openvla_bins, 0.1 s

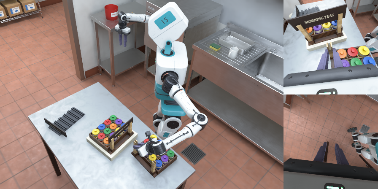R -163 -433 2118, -4 72 69, 83 40 -38, 34. L -32 322 1527, -48 14 87, 76 -43 49, 17. Base. Camera 1406, 4 -72 -69

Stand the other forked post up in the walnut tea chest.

128 128 128 128 128 128 68 127 131 132 128 128 128 0 128 128 128
